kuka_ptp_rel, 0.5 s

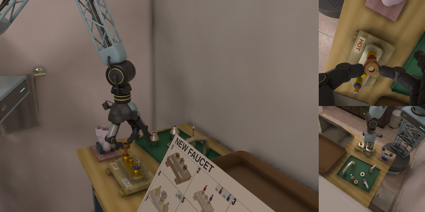R joints -2 36 -11 124 18 21 -67, 582 -66 920, 0 0 -100, 73 69 0, 28, tips 0 -27 158, 30 95 176, 0 24 160, -30 95 177. Torso joints 593. Camera 597 -1047 1453, 11 93 -36, 99 -12 -1

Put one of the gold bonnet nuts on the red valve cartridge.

PTP_REL {A1 3.36, A2 0.32, A3 3.22, A4 1.04, A5 1.51, A6 -3.33, A7 -2.31}
GRIP(13.1)
